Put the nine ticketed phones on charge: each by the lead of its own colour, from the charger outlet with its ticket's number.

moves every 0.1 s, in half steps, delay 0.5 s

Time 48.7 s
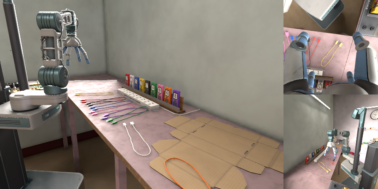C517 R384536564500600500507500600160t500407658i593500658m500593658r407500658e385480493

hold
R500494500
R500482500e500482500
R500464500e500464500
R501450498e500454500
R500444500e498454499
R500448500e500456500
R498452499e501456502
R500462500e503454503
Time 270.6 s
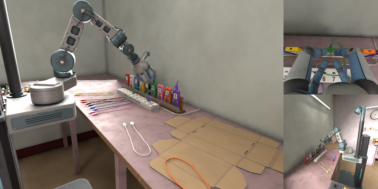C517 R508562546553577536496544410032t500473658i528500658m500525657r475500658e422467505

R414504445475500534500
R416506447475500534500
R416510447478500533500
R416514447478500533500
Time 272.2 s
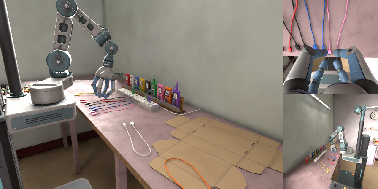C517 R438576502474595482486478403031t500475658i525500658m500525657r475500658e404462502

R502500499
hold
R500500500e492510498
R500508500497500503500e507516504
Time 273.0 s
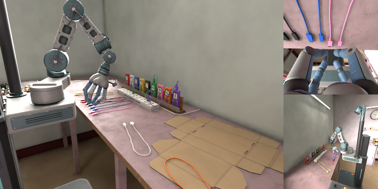C517 R427582495462588473490467406031t500475658i525500658m500525657r475500658e411465505

R501534502495502509500
R500526500
R500520500
R500514500500500500500t500499500
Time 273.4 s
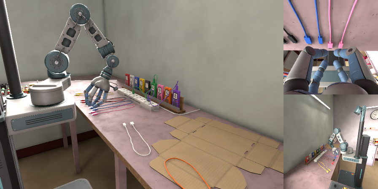C517 R427586495454583468491460409031t500475658i525500658m500525657r475500658e417470508

R500510500
R500510500t500496501i503500501
Ri504500502
Rt500495502i505500502
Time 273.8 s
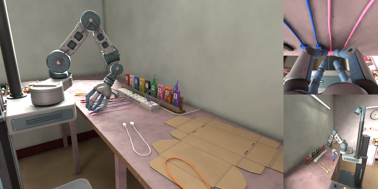C517 R427593496449579466493457410030t500476657i525500657m500525657r475500658e428477512

Rt500494502
Rt500495502m500496500r505500500
Rt500496502i504500502
Rm500495500r506500500
Rm500495500
Rt500499500i499500500m500497498r504500498
Rm500498498
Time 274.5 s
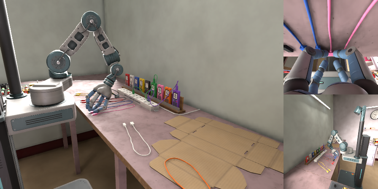C517 R427594496449579466493457410028t500478656i522500656m500525657r475500658e429478512

Rt500501500i498500500m500498498r504500498
Rt500500501r502500499
Rm500499500
hold
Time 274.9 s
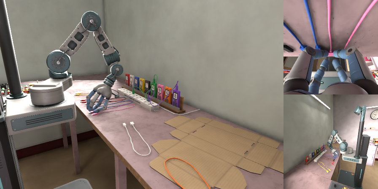C517 R427594496449579466493457410022t500478656i522500656m500519657r481500658e429478512

hold
R498502499
R498496499
R499486504498502501500
R501480511496504505500t500501500i498500499
R505484525492510514500i497500499
R509492538487516521500r501500500
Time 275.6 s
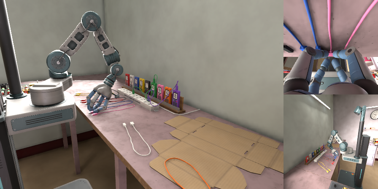C517 R427594496449579466493457410019t500479656i521500656m500517655r484500656e429478512

R511500541487518521500m500499500
R506506535490516518500t500502499
R502514520497510511500
R502518509498506506500
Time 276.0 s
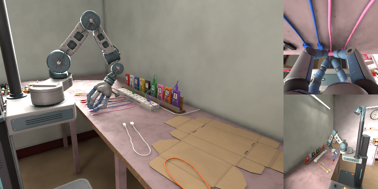C517 R427591498446577466492455411020t500477657i522500656m500517655r484500656e428477512

R501516502
R500512500
R500508500
hold
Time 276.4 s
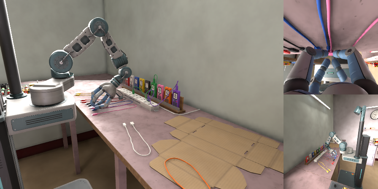C517 R428591505432565467489446416020t500478657i522500656m500516655r485500656e437485516

hold
hold
Ri499500500
Rt500499500i501500500m500501500r499500500
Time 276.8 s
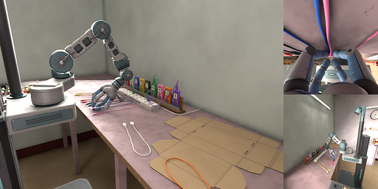C517 R428593506430564467489445417018t500479656i522500656m500516655r485500656e441488517

Rt500497500i503500500m500503500r497500500
Ri502500500
Rm500502500r498500500
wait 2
Rt500497502i501500501m500502501r499500501
Rt500502500i494500498m500495498r506500498
Rt500506497i487500494m500488494r512500494
Rt500508496i485500493m500486493r514500492
Rt500508496i485500493m500488494r511500494
Rt500504499i492500497m500498500r502500500
Rt500501500i497500499m500503502r497500502
